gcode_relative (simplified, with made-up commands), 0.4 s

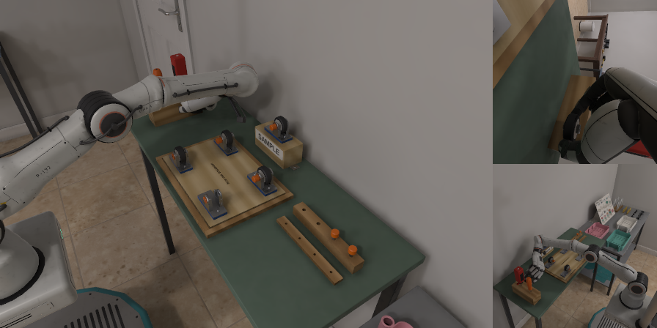R 724 327 52, 22 75 -62, -96 29 1, 25, tips 22 34 176, 22 98 178, 9 63 90, -14 58 81, -31 59 73. Base. Camera 321 -718 665, 39 68 -62, 85 -52 -3

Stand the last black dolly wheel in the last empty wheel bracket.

G91 G1 X-5.6 Y-11.4 Z6.9 A-1.1 B-1.1 C1.5 S10.7
M100 (middle) 0.0 0.4 -1.2
M100 (ring) 0.2 2.9 -1.9
